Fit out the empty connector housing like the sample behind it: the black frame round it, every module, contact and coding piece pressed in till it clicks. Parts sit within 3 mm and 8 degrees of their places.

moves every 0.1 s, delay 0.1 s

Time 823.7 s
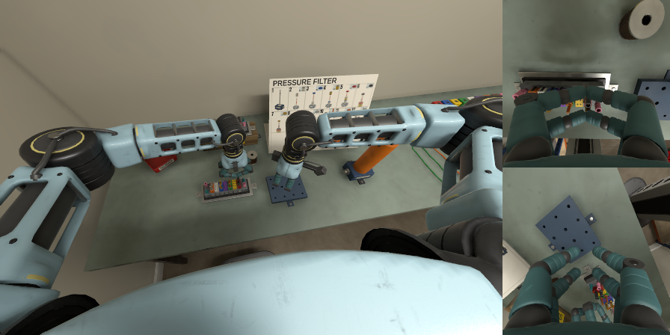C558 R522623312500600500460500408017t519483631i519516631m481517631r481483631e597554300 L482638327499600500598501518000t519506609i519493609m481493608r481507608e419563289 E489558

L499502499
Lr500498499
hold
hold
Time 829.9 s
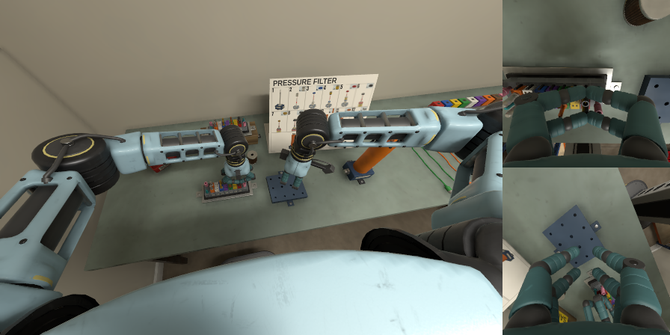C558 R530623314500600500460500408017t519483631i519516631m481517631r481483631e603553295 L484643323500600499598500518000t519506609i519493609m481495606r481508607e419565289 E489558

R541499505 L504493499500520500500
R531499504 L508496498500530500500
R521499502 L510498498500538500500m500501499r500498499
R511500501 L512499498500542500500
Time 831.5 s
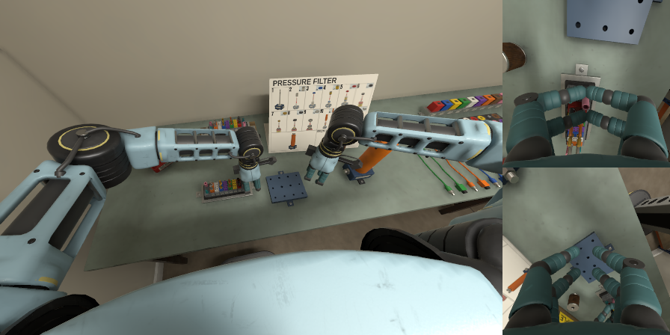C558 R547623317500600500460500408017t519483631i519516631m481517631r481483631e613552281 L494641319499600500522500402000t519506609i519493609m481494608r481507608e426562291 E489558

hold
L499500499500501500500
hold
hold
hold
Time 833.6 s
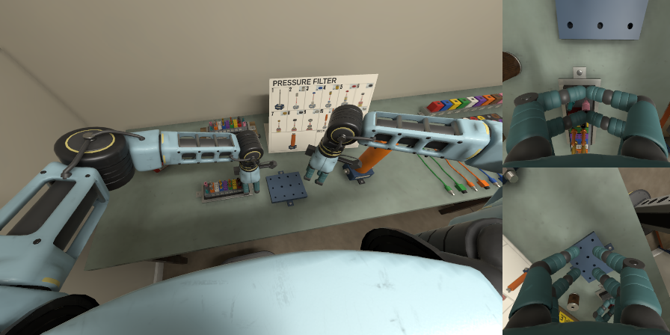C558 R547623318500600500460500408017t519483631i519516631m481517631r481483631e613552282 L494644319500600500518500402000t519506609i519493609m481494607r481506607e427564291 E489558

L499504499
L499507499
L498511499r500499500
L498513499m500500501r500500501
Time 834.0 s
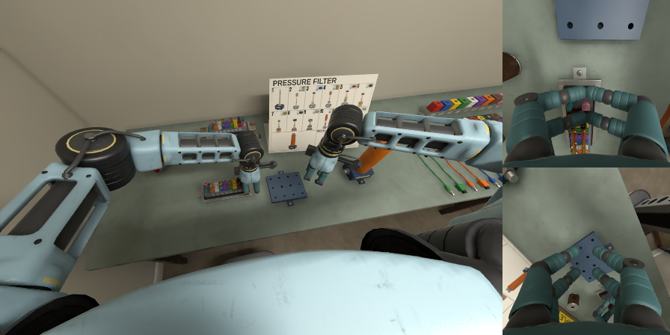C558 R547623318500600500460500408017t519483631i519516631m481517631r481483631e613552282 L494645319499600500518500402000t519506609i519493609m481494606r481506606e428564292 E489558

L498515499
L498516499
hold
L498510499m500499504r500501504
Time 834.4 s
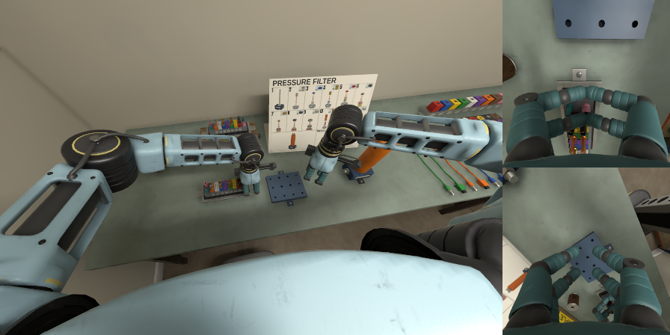C558 R547623318500600500460500408017t519483631i519516631m481517631r481483631e612552282 L494647320499600500518500402000t519506609i519493609m481494603r481506603e428566292 E489558

hold
Lm500498504r500502504
hold
Lm500498505r500502505
L498505499
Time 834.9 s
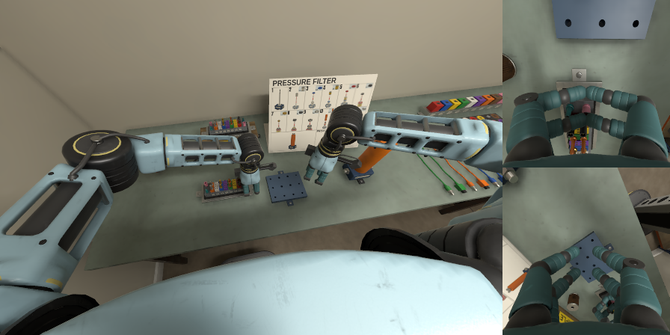C558 R547623318500600500460500408017t519483631i519516631m481517631r481483631e612552282 L494647320499600500518500402000t519506609i519493609m481494602r481506602e428566292 E489558

L498500499r500503505
L499496499m500497505
L499492498m500497505r500503505
L498486498500498499500
L497478499501494499500r500501502
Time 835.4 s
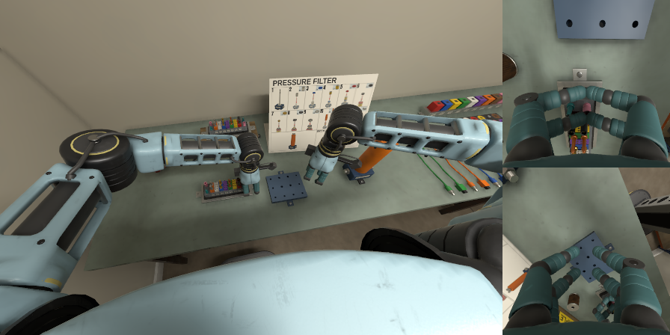C558 R547623318500600500460500408017t519483631i519516631m481517631r481483631e613552281 L494646319499600500518500402000t519506609i519493609m481492606r481508606e427564291 E489558

L492475501501484500500m500501500r500499500
L487479503500472500500m500502500r500498500
L482487505500462500500
L478493506500457500500m500502500r500498500
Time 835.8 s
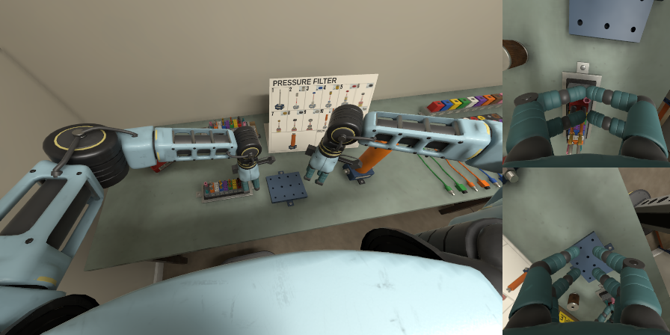C558 R547622317500600500460500408017t519483631i519516631m481517631r481483631e613552281 L492639320500600500532500405000t519506609i519493609m481492607r481508607e424562291 E489558

L476497505500455500500r500498500e484496497
L476498504500454500500m500502500
L475499503500454500500r500498500
L475499503500453500500
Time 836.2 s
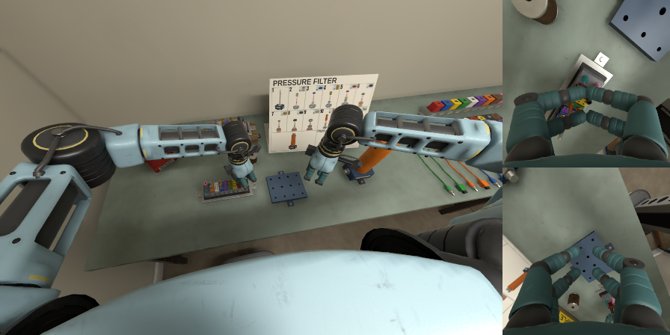C558 R547623317500600500460500408017t519483631i519516631m481517631r481483631e613552281 L485638322500600500572500431000t519506609i519493609m481493608r481507608e419560290 E489558

L474500502500454500500
L474500501500454500500
L473500500500454500500
L473500499500453500500
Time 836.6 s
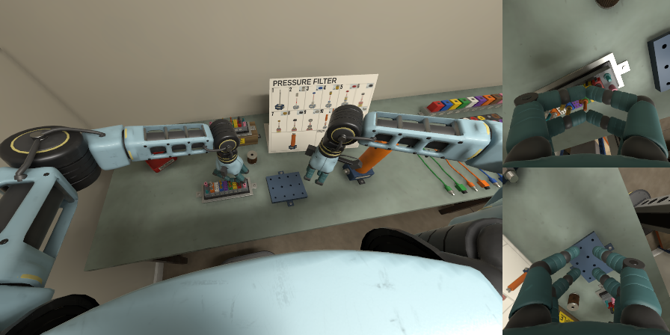C558 R547623317500600500460500408017t519483631i519516631m481517631r481483631e613552281 L477638323500600500597500476000t519506609i519493609m481493608r481507608e412560288 E489558

L473500498500453500500m500502499
L474500497500454500500
L474499496500454501500r500498499
L474499496500454501500
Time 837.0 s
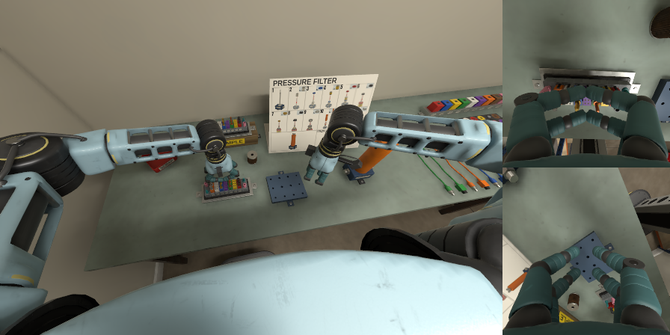C558 R547623317500600500460500408017t519483631i519516631m481517631r481483631e613552281 L468638322500600500594500534000t519506609i519493609m481494608r481507608e404561284 E489558

L475499495500454500500
L475500494500454500500
L476500493500453500500
L477500492499453500500
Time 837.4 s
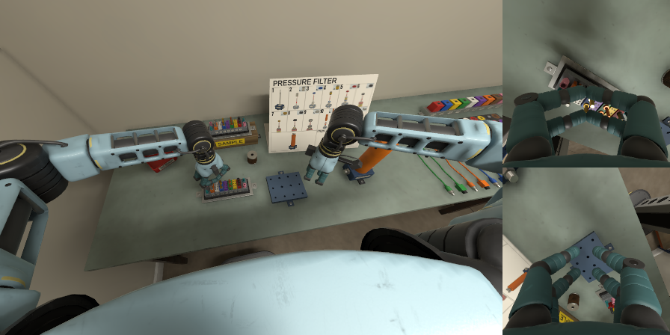C558 R547623317500600500460500408017t519483631i519516631m481517631r481483631e613552281 L460638321500600500565500576000t519506609i519493609m481494608r481507608e398561280 E489558

L478500492500453500500e484499488
L479500492500454500500
L481500492500457500500
L483502493500461500500
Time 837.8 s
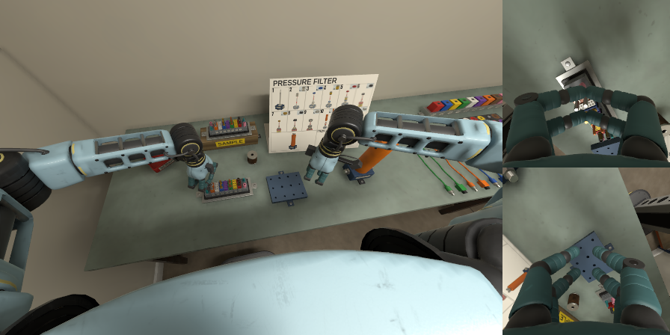C558 R547623317500600500460500408017t519483631i519516631m481517631r481483631e613552281 L453638319500600500519500598000t519506609i519493609m481494608r481507608e392561275 E489558

L487505494499469500500
L491510496500478500500
L495511497500487500500
hold
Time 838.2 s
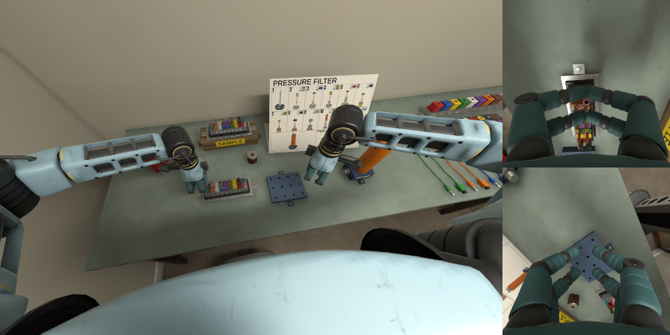C558 R547623318500600500460500408017t519483631i519516631m481517631r481483631e613552281 L449640317500600500485500599000t519506609i519493609m481494608r481507608e390563273 E489558

hold
hold
hold
L500504499
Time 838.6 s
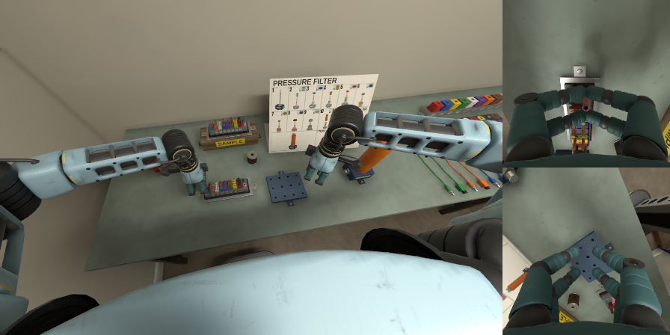C558 R547623317500600500460500408017t519483631i519516631m481517631r481483631e613552281 L449641317500600500482500598000t519506609i519493609m481494608r481507608e390563273 E489558

L500508499
L500509499
L500508498
hold
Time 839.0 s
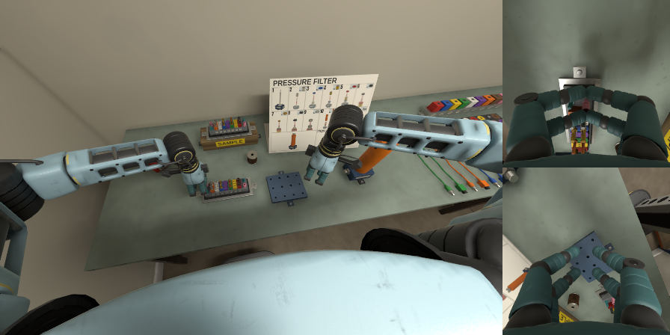C558 R547623318500600500460500408017t519483631i519516631m481517631r481483631e613552281 L449643317500600500482500598000t519506609i519493609m481494608r481506608e391564273 E489558

hold
L499502499
hold
Lm500501499
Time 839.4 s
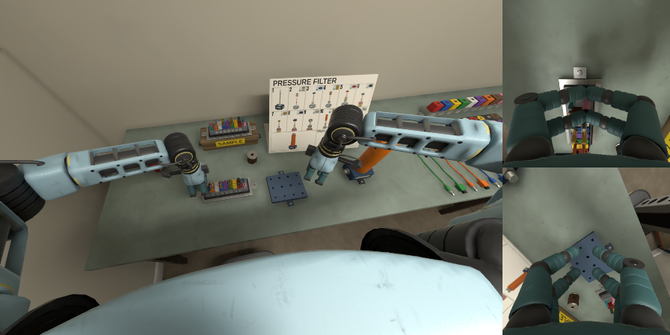C558 R547623318500600500460500408017t519483631i519516631m481517631r481483631e613552282 L449644317500600500482500598000t519506609i519493609m481494608r481506608e391565273 E489558

Lr500499500
hold
L499503499m500501500
L499506499
L499509499r500500501
L499512499r500500501
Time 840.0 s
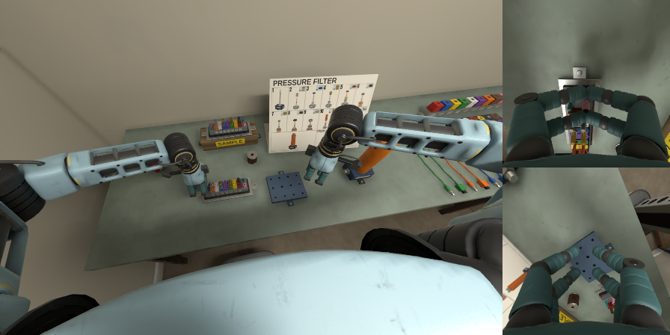C558 R547623318500600500460500408017t519483631i519516631m481517631r481483631e613552282 L449644317500600500482500598000t519506609i519493609m481493607r481506607e391565273 E489558

L498514499
L498515499499500501500m500500501r500500501
L498513499
L498511498
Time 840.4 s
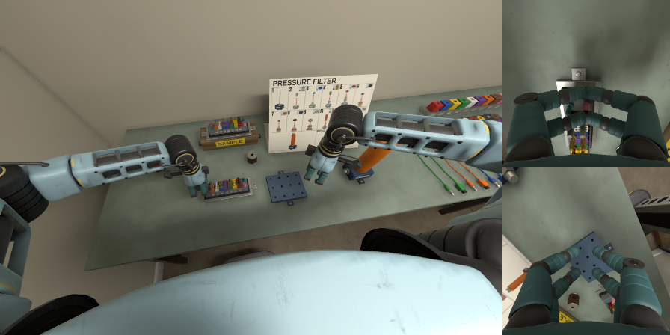C558 R547623318500600500460500408017t519483631i519516631m481517631r481483631e613552282 L449646318501600501482500598000t519506609i519493609m481494605r481506605e391566274 E489558

Lr500501503
L498510498
hold
Lm500499504
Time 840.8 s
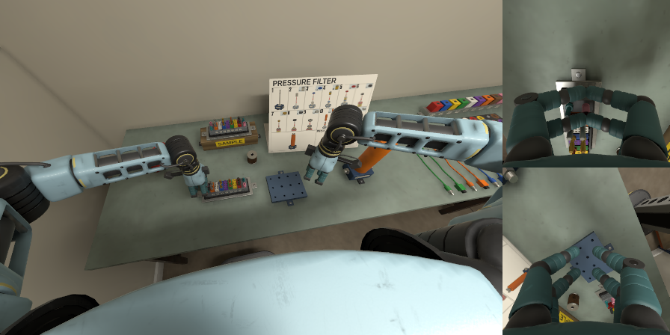C558 R547623318500600500460500408017t519483631i519516631m481517631r481483631e613552283 L449647318501600501482500598000t519506609i519493609m481494603r481506603e391566274 E489558

L498508498
L498504498
L499499498
L499495498
L499489498m500499505r500502505
L499478498t500507507i500494506m500492510r500509510
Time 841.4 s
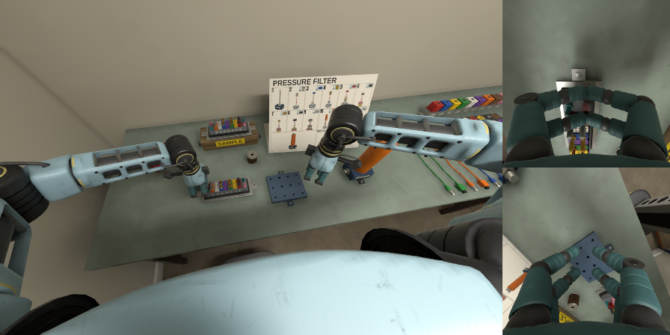C558 R547623318500600500460500408017t519483631i519516631m481517631r481483631e613552282 L449646318501600500482500598000t519506609i519493609m481493605r481506605e391566273 E489558

L499464497t500521515i500479516m500480516r500523518
L494447492t500536519i500466519m500468519r500534520e487474493
L486437484i500472513m500468515r500527513
L472443470t500519506i500479507m500478508r500520507
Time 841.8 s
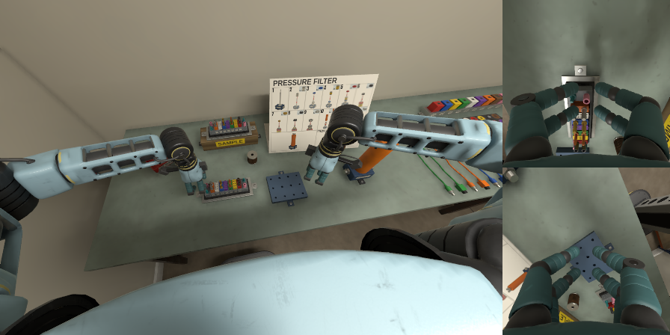C558 R547623317500600500460500408017t519483631i519516631m481517631r481483631e613552281 L448634316500600500482500598045t519532627i519471625m481471624r481531625e387559271 E489558

L460457457m500489503
L455475452t500502500m500497501r500505501
L456487453i500498500r500501500
L464495462
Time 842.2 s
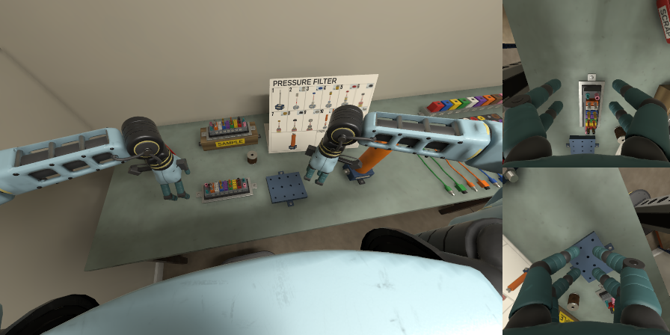C558 R547623318500600500460500408017t519483631i519516631m481517631r481483631e613552281 L436621304500600501482499598071t519544629i519457629m481456629r481544629e376554254 E489558

L474499471
L485500482t500499500i500501500m500501500r500499500
hold
hold
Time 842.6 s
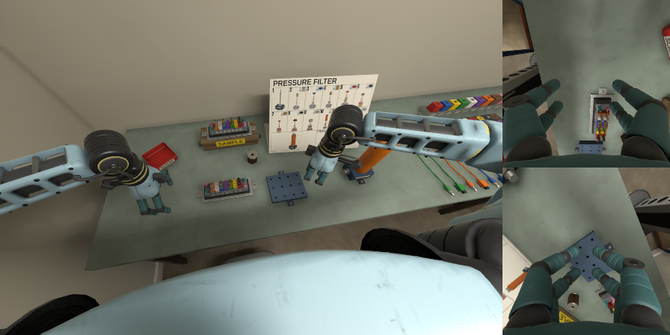C558 R547623318500600500460500408017t519483631i519516631m481517631r481483631e613552282 L428620296500600500482500598071t519543629i519457629m481456629r481544629e372553245 E489558

hold
hold
hold
hold
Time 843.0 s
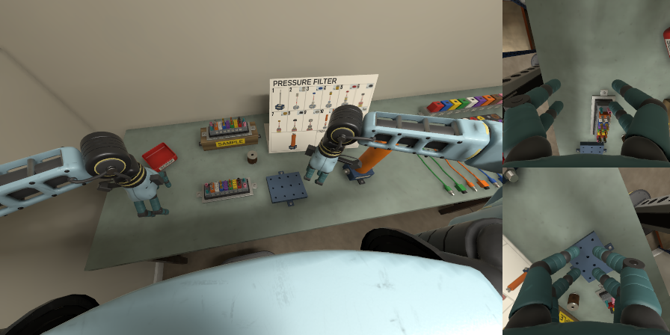C558 R547623318500600500460500408017t519483631i519516631m481517631r481483631e613552282 L428620295500600500482500598070t519543629i519457629m481457629r481543629e372553244 E489558

hold
hold
hold
hold
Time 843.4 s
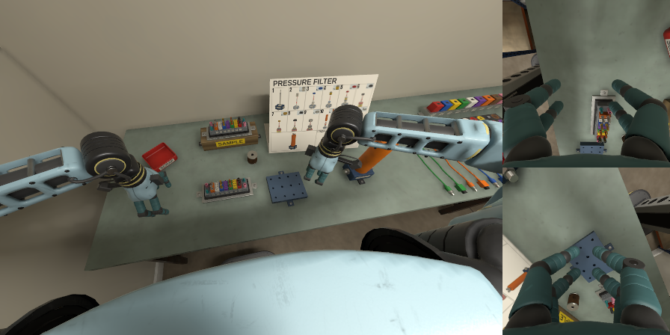C558 R547623318500600500460500408017t519483631i519516631m481517631r481483631e613552282 L428620295500600500482500598070t519543629i519457629m481457629r481543629e372553245 E489558

done
